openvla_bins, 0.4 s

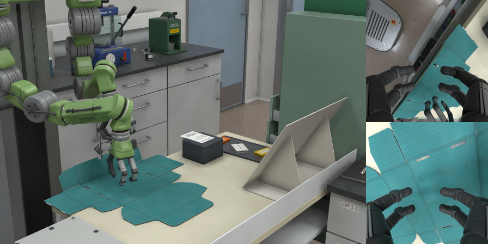R -203 194 1727, 0 95 33, -49 -28 82, 51, tips 18 -35 135, 18 32 131, -18 31 131, -18 -31 131. L -234 63 1912, 21 97 15, 96 -17 -21, 46, tips 18 32 131, 18 -31 131, -18 -31 131, -18 31 130. Base. Camera 1607, 0 -94 -33

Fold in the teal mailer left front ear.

110 125 143 129 182 146 88 128 131 128 128 124 127 128 124 128 128 132 128 135 121 151 127 73 131 92 128 128 128 128 128 128 128 128 128 128 128 128 128 128 128
